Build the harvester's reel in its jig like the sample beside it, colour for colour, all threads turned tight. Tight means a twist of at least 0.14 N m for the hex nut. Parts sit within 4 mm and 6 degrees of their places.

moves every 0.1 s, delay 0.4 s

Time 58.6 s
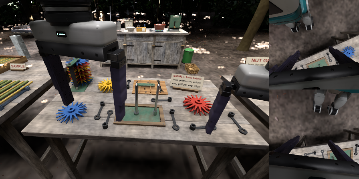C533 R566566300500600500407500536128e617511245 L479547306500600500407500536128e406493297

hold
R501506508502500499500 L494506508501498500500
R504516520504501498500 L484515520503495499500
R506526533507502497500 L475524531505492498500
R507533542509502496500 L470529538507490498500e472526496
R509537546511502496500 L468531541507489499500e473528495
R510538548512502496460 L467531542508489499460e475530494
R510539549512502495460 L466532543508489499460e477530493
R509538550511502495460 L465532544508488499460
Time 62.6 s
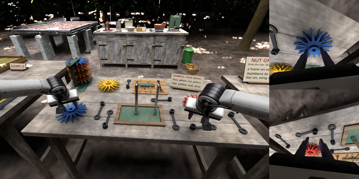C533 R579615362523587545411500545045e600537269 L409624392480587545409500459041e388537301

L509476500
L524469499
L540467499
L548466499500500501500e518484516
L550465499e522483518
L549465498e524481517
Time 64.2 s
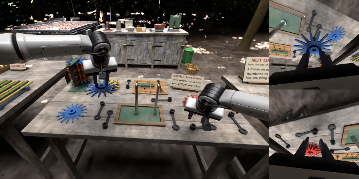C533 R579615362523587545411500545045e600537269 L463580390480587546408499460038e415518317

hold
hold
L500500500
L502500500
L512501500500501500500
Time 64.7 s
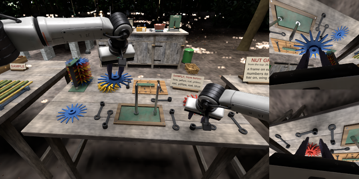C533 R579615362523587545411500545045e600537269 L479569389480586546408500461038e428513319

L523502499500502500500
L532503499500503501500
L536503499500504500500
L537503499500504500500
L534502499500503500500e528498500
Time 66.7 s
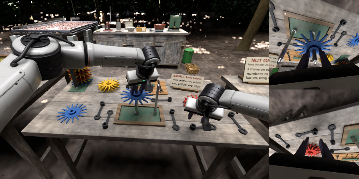C533 R579615362523587545411500545045e600537269 L505593389484587547405500469038e449524324

L500524500
L500512500
hold
hold
R500509501
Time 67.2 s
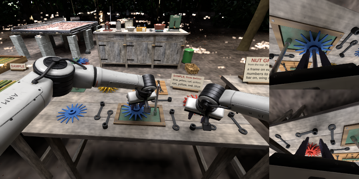C533 R579615362523587545411500545045e600537269 L505620389484587547405500469038e452537325

R500518501
R501523500
R500523500
R500519500
R500513500500501500470 L500500500500500500518
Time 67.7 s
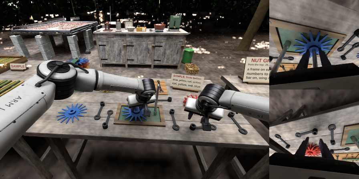C533 R579616362523587545411500545045e600538269 L505623389484587547405500469038e452539325

R500507500
hold
hold
hold
hold
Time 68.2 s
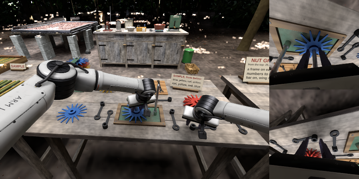C533 R579627362523587544411500546045e598544270 L505623389484587547405500469038e452538325

L500498500500500500510
L500487498
R500497500 L501474495
R500488498500503500500 L505462487
R501479494500508500500 L508454478
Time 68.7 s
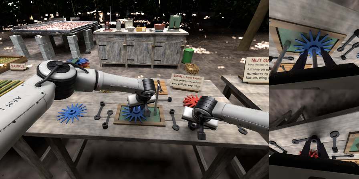C533 R579627362523587544411500546025e598544271 L505623389484587547405500469065e452539325

R500476486500521500500 L507449474
R500476478500534500500e484484509 L504447475e496484499
R499478473500539500500e479485512 L498445481e492468493
R499478472500540500500 L491445487e490461490
R498478471500541500500 L487448493e486471491
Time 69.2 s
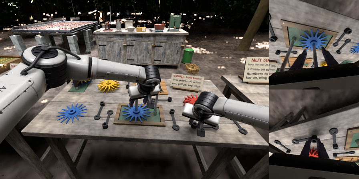C533 R579621360527587542416500554025e598542270 L507605381485587548405500469066e449529325

R497478471499541499500 L484458498e485481493
R496478471499540499500 L485469502
R496478471500540500500 L488477503
R495479471500540500500 L494488502
R494479471499540500500e485487503 L498496501
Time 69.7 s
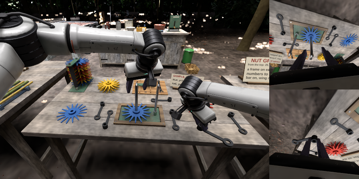C533 R578609345548587513475499597025e589535276 L504576374485587548405500469066e443514321

R493479472499540500500e486478501
R492477473500540500500e491476499 L500500500
R492478473500540500500e500481496
R491478473500540500500e508483494
R490479474499541500500
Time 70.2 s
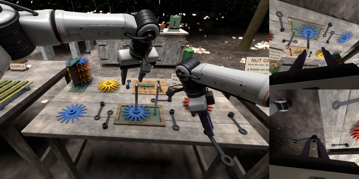C533 R575597329543587475549500587025e579531279 L500568374485587547405500469066e439509319

R490478474499541500500
R490478475500540500500
R490478476500540500500
R490478478499541500500
R490479479499540501500e537482468
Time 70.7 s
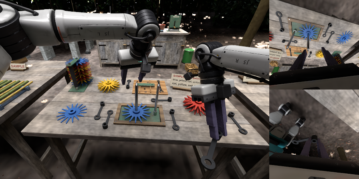C533 R570585315514587452596500528025e581521276 L500568375484587547405500469066e439509319

R491481481500537501500
R492482483500533500500
R493484486499529500500
R494487489499524500500
R497492494500514500500
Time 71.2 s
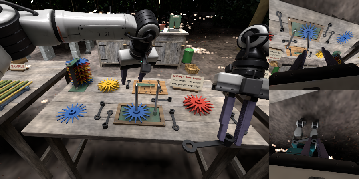C533 R565573302477587456589500455025e601512263 L500568375484587547405500469066e439509319

R499497498500505500500
hold
hold
hold
B502500506
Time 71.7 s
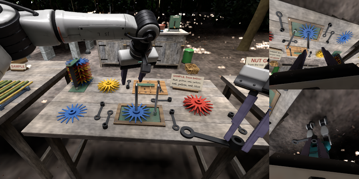C533 R562567297461587469563500422025e613507247 L500568375484587547405500469066e439509319

B506500518
B510500531
L498501501 B513501542
R499500501 B516501551
B519501560
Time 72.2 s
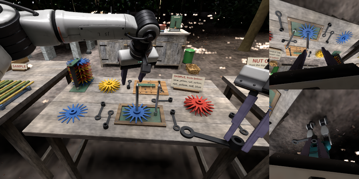C533 R562567297461587469563500422025e613507246 L500568375484587548405500469066e439509320

L499500501 B521501567
B523501572
B523502575
B523502576
R499500500 B523502574
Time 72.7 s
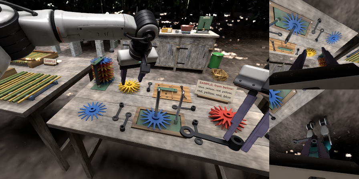C533 R562567297461587468563500422025e613507243 L499568375484587548405500469066e441509320

B522501571
B520501565
L500500499 B518501557
B515501548
R501500500 L501500500 B512500538
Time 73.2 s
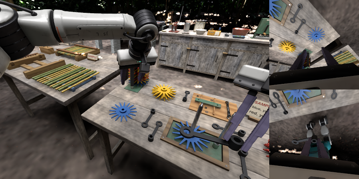C533 R562567297461587468563500422025e613507247 L499568375485587547405500469066e438509319

B508500526
R501500499 B504500514
L502499499 B504500500
B510500484
R502500500 B519500467
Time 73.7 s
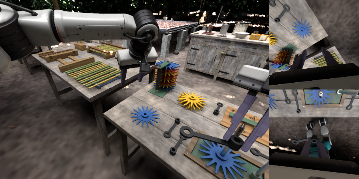C533 R562567297461587468563499422025e613507246 L499568375485587547405500469066e439509319

R502501501500500501500 L502502501 B529499453
B536498442
R501500500 B541497435
L501500501 B542497432
R501500500 B540498435
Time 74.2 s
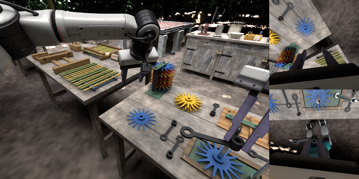C533 R562567297461587469563500422025e612507248 L500568375485587548405500469066e437509317

B535498442
L499499499 B529499452
B520499466
B510500483
R498499499 L498499499
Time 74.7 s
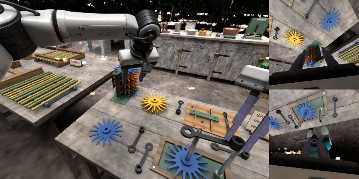C533 R562567296461586469563500422025e612507247 L500568375484587547405500469066e436509316

L497499499
hold
hold
hold
hold
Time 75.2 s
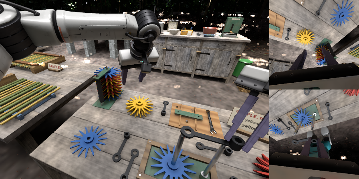C533 R562567297461586469563500422025e613507247 L500568375484587547405500469066e439509319

R500501501
R502505507
R503510513
R503511514
R503509511
R502509506
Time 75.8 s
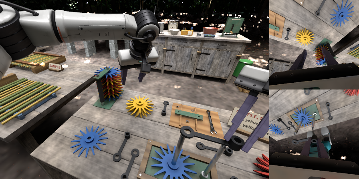C533 R562567297461587469563500422025e613507247 L500568375484587547405500469066e439509319

R501510502
R500511500
R500511500
R500511500
R500512500
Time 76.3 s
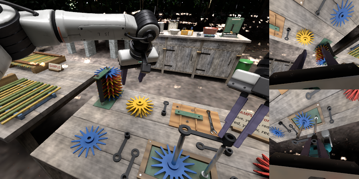C533 R564573303461586469563500422025e611510252 L500568375484587547405500469066e439509319

R500519500
R500528500
R501538500
R501545501
R500548500e500517507
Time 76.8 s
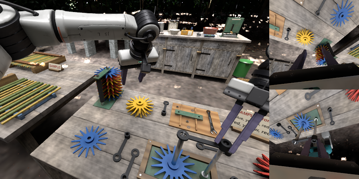C533 R564579303461587469563500422025e612513252 L500568375484587547405500469066e439509319

R500548500e499517507
R500543500e499519507
R500538500e499520507
R500529500
R500520501
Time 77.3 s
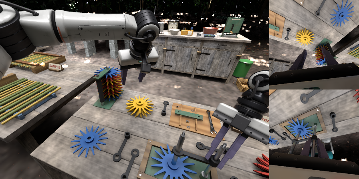C533 R564602302461586468563500422025e613521255 L500568375484587547405500469066e439509319

R500511501
hold
R500500500
R500499500500501499500
hold
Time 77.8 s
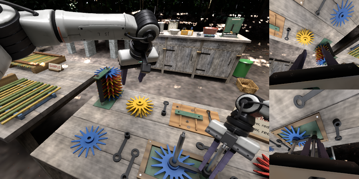C533 R564618303461586468563500422025e612531258 L500568375484587547405500469066e439509319

hold
R500500500500500500515
hold
hold
hold
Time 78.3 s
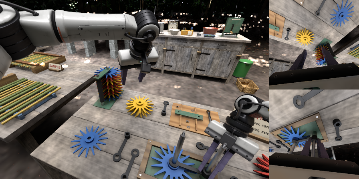C533 R564619303462587469563500422025e612531259 L500568375484587547405500469066e439509319

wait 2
R501499501 L500502501
R503490502 L503512508500504500500
R506481505 L507523516500508500500
R519480514501499500500 L510535524500511500500
R532484520502497498500 L513543530500514500500
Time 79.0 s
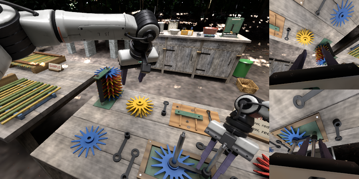C533 R564619303462587469563500422040e612531259 L500568375484587547405500469066e439509319

R537486504507489492500 L515548533500516500500
R535486483514480486490 L515547532500516499500
R528491468518476485500 L513541528501514499500
R520499464518476486500 L511535524501512499500
R514511468516479489500 L509530521501510500500
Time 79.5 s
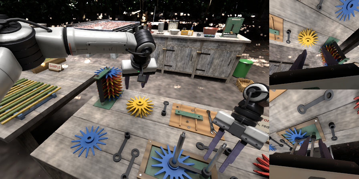C533 R572611308463588469564500423040e612528259 L504582385492587549401499484066e440518322

R508521475513484493500e520507466 L508524517501508500500
R504525483509489496500e516519478 L506514510501505499500
R502522490505493498500e510520489 L502505504500502499500
R501513496e505513496
Re502506499
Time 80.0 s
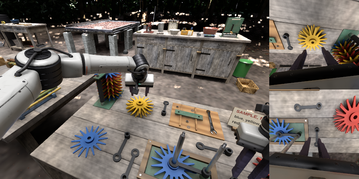C533 R586609294496599491589500455030e623516238 L510604399504587549400500509066e446532325

hold
hold
L500509500
L500518500
L500523500
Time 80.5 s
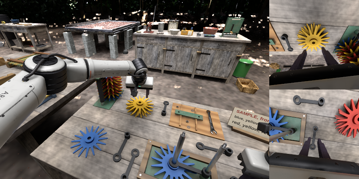C533 R587618289500600500594500465030e628524232 L512608402507587549401500513066e447535325

L499522501
L500518501
L500513500500500500464
L500506500
L499502500
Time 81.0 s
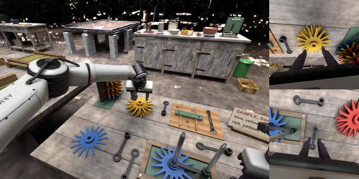C533 R587618289500600500594500465030e628524232 L512613402507587549401500513066e448538326

hold
hold
hold
L500499500
L501489497
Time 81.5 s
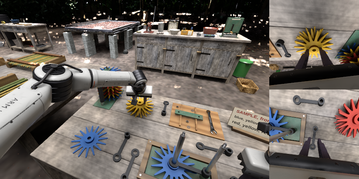C533 R587618289500600500594500465030e628524232 L512620402507587549401500513044e449541326

L503477492
R500500499 L508469479
L512468464500499500500
L514467457
L515466455500499501500e498472496
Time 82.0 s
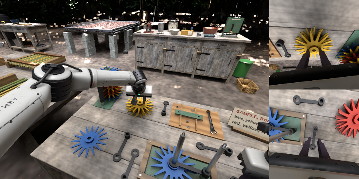C533 R587618289500600500594500465030e628524232 L511620402507587549401500513038e448540326

L515465455
L516466454499499500500
L516466454499499500500
L516466454
L516466454499499500500
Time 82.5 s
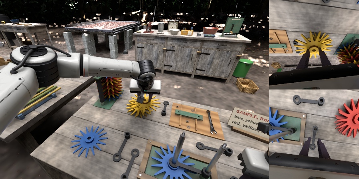C533 R587618289500600500594500465030e628524232 L518601383506586550401500512038e444527325

L516466454
L516468453500499500500
L517472451
L518479449500499500500
L518486448
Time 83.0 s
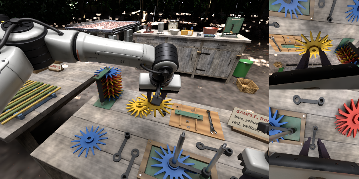C533 R587618289500600500594500465030e628524232 L526582358505587550401500511038e448514321

L516495452499499500500e527487487
L513501459499499501500
L511503468
L508503477
L504502488500500499500
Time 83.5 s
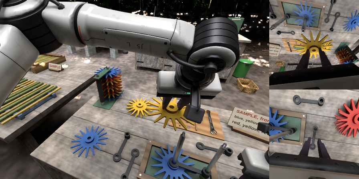C533 R587618289500600500594500465030e628524232 L535569331505586550400500509038e459504315

hold
L500500500
hold
L500500500500499500500
L500502500500496500500
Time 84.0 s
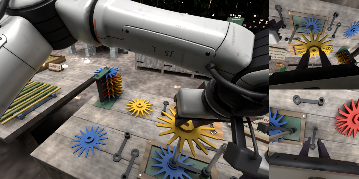C533 R587618289500600500594500465030e628524232 L540570315504587550400500508038e469501311

L500504500500493500500
L500505500500492500500
L499505499500494500500
L499509499500497500500
L500514500
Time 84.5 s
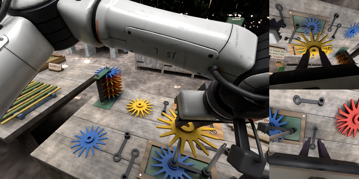C533 R587618289500600500594500465030e628524232 L540570315502587550400500504038e470502311

L500517500
L500517500
L500521499
L500527499
L500536501
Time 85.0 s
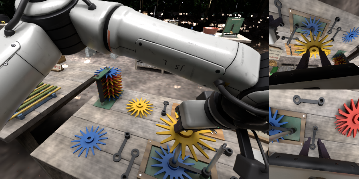C533 R587618289500600500594500465030e628524232 L540576315498587550400500496038e473503310

L500543500
L500546500
L500546500
L500541500
L500535500
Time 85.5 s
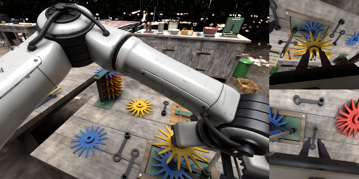C533 R587618289500600500594500465030e628524232 L540591315498587550400500496038e476510312

L500527499
L500519499
L500510500
hold
hold
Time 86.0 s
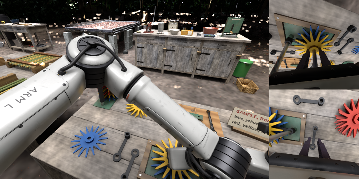C533 R587618289500600500594500465030e628524232 L540614315498587550400500496038e481522314

R500509500
R500519501
R500523501
R500523501
R500519500
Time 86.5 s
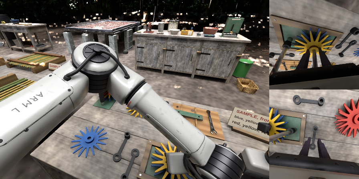C533 R587618289500600500594500465030e628524232 L540618315498587550400500496038e482525314

R500513500501500500477 L500500500500500500518
R500506500
R500502500
hold
hold
